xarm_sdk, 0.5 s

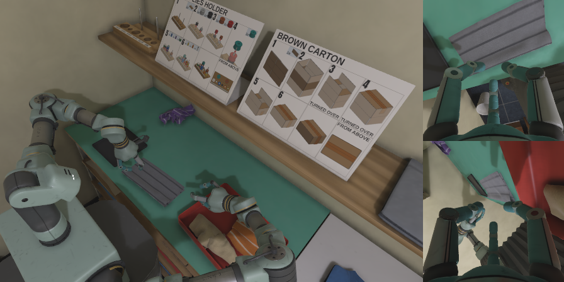R 486 -16 119, -9 87 -49, -87 -30 -38, 43, tips 0 -29 147, 25 15 147, -26 15 147. L 384 272 121, 19 -9 -98, 23 -96 13, 35, tips 0 25 147, 22 -13 147, -23 -13 147. Base. Camera 47 -437 1043, 53 46 -71, 70 -71 6
right.set_servo_cartesian([485.8, -15.5, 119.4, -142.0, 51.9, -39.4])
right.set_gripper_position(256)
right.move_thumb(0.0, -29.5, 146.9)
right.move_index(25.3, 14.7, 147.0)
right.move_middle(-25.6, 14.8, 146.8)
left.set_servo_cartesian([383.7, 271.6, 121.4, 172.3, -9.6, 14.9])
left.set_gripper_position(210)
left.move_thumb(0.0, 25.2, 146.8)
left.move_index(21.9, -12.8, 146.6)
left.move_middle(-22.5, -13.0, 147.2)
base.move(0.0, 0.0, 0.0)

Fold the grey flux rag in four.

right.set_servo_cartesian([497.3, -21.6, 120.0, -144.5, 56.0, -43.1])
right.set_gripper_position(257)
right.move_thumb(0.0, -28.7, 146.9)
right.move_index(25.4, 14.9, 147.0)
right.move_middle(-25.7, 14.9, 146.8)
left.set_servo_cartesian([385.3, 251.4, 121.6, 173.5, -9.3, 22.3])
left.move_thumb(0.0, 25.3, 146.8)
left.move_index(21.9, -13.0, 146.5)
left.move_middle(-22.6, -13.2, 147.1)
